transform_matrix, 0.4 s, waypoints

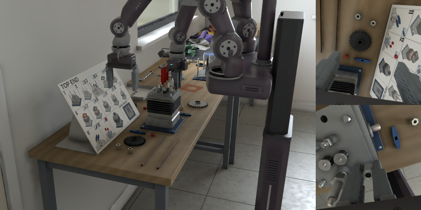R 299 10 175, 0 0 -100, -18 -98 0, 18. L 422 303 251, -1 0 -100, 100 0 -1, 90. Base. Camera -159 1514 694, 32 -88 -36, -94 -34 0
right matrix: 0.984 -0.179 -0.003 0.299 -0.179 -0.984 -0.001 0.010 -0.003 0.001 -1.000 0.175; gripper: 0.018
left matrix: 0.002 1.000 -0.009 0.422 1.000 -0.003 -0.004 0.303 -0.004 -0.009 -1.000 0.251; gripper: 0.090
base: 0.000 0.000 0.000

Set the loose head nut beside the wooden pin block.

right matrix: 0.986 -0.165 -0.005 0.302 -0.165 -0.986 -0.004 0.006 -0.004 0.004 -1.000 0.192; gripper: 0.000
left matrix: 0.002 1.000 -0.009 0.415 1.000 -0.002 -0.003 0.284 -0.003 -0.009 -1.000 0.253
